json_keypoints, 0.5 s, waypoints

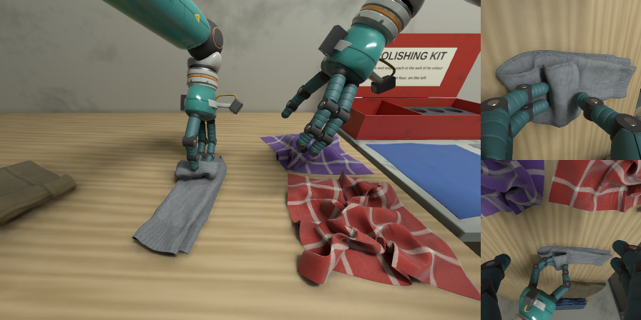R 483 -100 945, 0 50 -86, -100 -1 0, 125, tips 0 -72 145, 12 70 147, -12 70 146. L 500 86 857, -43 7 -90, -89 12 44, 31, tips 0 26 146, 12 -23 146, -12 -23 146. Base. Head 0 33. Camera 197 0 1056, 84 0 -54, 0 -100 0
{"right": {"points": [483.7, -160.1, 1048.3, 555.7, -99.1, 944.6, 410.5, -100.2, 944.8], "thumb": [0.0, -71.9, 145.2], "index": [11.5, 70.4, 146.6], "middle": [-11.5, 70.4, 146.3]}, "left": {"points": [551.6, 77.9, 964.6, 476.9, 89.6, 867.9, 522.8, 83.2, 845.4], "thumb": [0.0, 25.6, 145.7], "index": [11.5, -23.1, 146.3], "middle": [-11.5, -22.9, 146.3]}, "base": [0.0, 0.0, 0.000], "head": [0.000, 0.576]}

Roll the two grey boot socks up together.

{"right": {"points": [483.6, -160.2, 1049.0, 556.1, -99.2, 945.3, 410.0, -100.3, 945.4], "thumb": [0.0, -72.3, 145.1], "index": [11.5, 70.1, 146.7], "middle": [-11.5, 70.7, 146.2]}, "left": {"points": [539.6, 81.2, 966.7, 486.3, 89.6, 859.0, 504.6, 87.0, 851.6], "thumb": [0.0, -3.1, 135.8], "index": [11.5, -0.1, 139.7], "middle": [-11.5, 0.3, 139.6]}}
